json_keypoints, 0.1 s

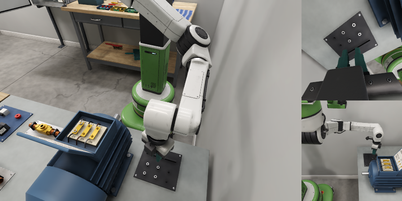R 684 321 127, 0 -1 -100, -31 -95 1, 18. Base. Camera 928 402 664, -64 -27 -71, -39 92 0
{"arm": {"points": [684.8, 322.1, 246.9, 690.2, 339.2, 126.7, 678.3, 303.3, 127.0]}, "base": [0.0, 0.0, 0.000]}

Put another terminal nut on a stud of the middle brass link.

{"arm": {"points": [682.4, 328.7, 191.5, 682.8, 348.0, 71.6, 682.3, 310.2, 71.5]}}
